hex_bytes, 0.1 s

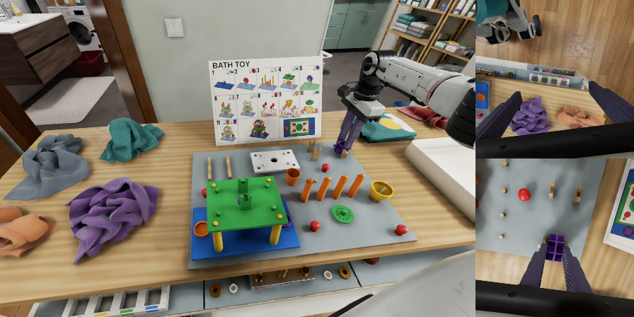R 367 452 570, 0 100 0, -15 0 99, 29. L -407 165 20, 0 100 0, -91 0 -41, 128. Base. Head -24 43. Camera 520, 0 68 73, 100 0 0

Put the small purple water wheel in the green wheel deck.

7FF800799800800800FFF800800800800800800000800800800800800
